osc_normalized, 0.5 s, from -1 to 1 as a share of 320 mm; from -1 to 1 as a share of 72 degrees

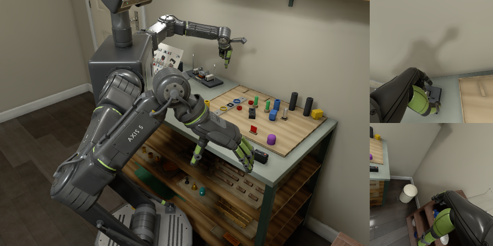R 316 -461 359, 0 0 -100, 100 0 0, 96, tips 15 -12 123, 21 106 124, 4 106 125, -13 107 122, -28 104 102. L 457 611 162, -1 1 -100, -26 -97 -1, 30, tips 15 -16 124, 15 -79 126, 6 -43 74, -10 -41 66, -22 -39 60. Base. Camera 248 -975 801, -2 84 -55, 100 2 -1

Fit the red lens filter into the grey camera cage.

[0.000, -0.001, 0.000, 0.000, 0.000, 0.000, -1.00, 0.000, 0.000, 0.000, 0.000, 0.000, 0.000, 0.000, 0.000, 0.000, 0.000, 0.000, 0.000, 0.000, 0.000, 0.000, 0.223, -0.404, -0.040, -0.004, 0.004, -0.523, 0.42, 0.000, -0.004, 0.000, 0.000, 0.000, 0.000, 0.003, 0.000, 0.000, 0.000, 0.000, -0.003, 0.003, 0.000, 0.000, 0.000, 0.000, 0.000]
